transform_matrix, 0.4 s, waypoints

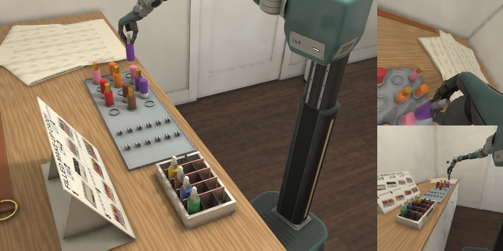R 341 -674 205, 0 0 -100, 50 -87 0, 13, tips 15 33 124, 24 61 125, 6 62 125, -10 40 59, -21 39 53. Base. Camera 1141 661 913, -52 -61 -60, -77 64 2
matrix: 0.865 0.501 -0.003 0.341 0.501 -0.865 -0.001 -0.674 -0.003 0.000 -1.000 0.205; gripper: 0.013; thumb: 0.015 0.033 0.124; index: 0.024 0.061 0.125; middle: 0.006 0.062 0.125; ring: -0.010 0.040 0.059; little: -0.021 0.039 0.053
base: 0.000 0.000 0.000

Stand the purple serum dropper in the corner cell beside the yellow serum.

matrix: 0.865 0.502 -0.005 0.382 0.502 -0.865 0.002 -0.574 -0.003 -0.005 -1.000 0.215; gripper: 0.000; thumb: 0.016 0.047 0.119; index: 0.023 0.055 0.123; middle: 0.006 0.055 0.122; ring: -0.010 0.041 0.057; little: -0.021 0.040 0.051
